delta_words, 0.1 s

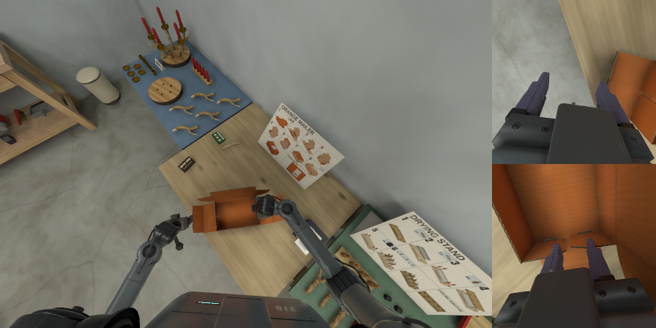R 61 883 97, -12 99 8, -14 -9 99, 39. L -322 884 39, -7 96 27, 99 2 17, 76. Base. Camera 966, 0 93 36, 100 0 0

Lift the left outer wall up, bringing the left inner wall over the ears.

R right 1 down 6 near 3 tipnear 1 open 1 L right 37 up 31 away 6 tipaway 2 cw 2 tipright 2 open 1 B500500500
